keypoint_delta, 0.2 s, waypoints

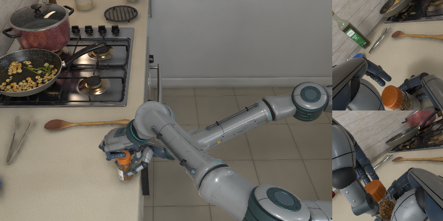R -120 758 569, -73 39 -56, -61 0 79, 33, tips 15 18 122, 21 65 123, 3 67 123, -12 68 120, -28 62 108. L -117 709 565, 0 100 -1, 95 0 -32, 60, tips 15 -10 122, 24 -85 123, 6 -85 123, -9 -31 76, -18 -32 69. Camera 810, 0 69 73, 100 -1 0

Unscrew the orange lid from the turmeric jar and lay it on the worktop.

R500500500491500512509500489t502533489i500485496m501488495r500496499l500500500 L499499500493500479507500526t500500500i500499500m500499500r500500501l500500501
